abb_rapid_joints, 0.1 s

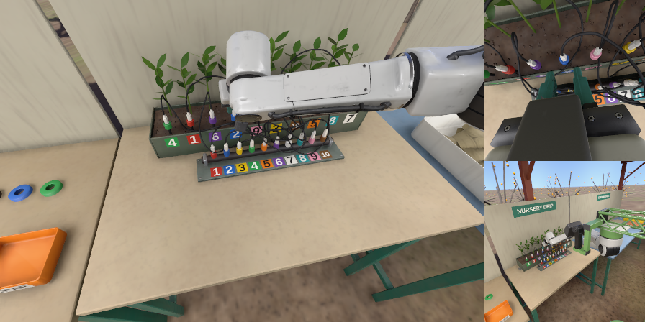R joints 34 91 -103 102 51 -67 81, 995 93 195, 59 -1 -81, -1 -100 0, 30. Torso joints 457. Base. Head -12 50. Camera 518 179 534, 63 -13 -77, -21 -98 0
MoveAbsJ [34.0,91.0,-103.4,102.2,51.3,-66.9,80.6], vmax, fine, tool0;
g_MoveTo 30.1;
Set_torso [456.9];
Set_base [0.0,0.0,0.0];
Set_head [-11.9,50.0];

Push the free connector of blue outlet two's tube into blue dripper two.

MoveAbsJ [37.7,92.7,-101.9,112.2,51.2,-71.5,84.8], vmax, fine, tool0;
Set_torso [465.0];
Set_base [0.1,0.0,0.0];
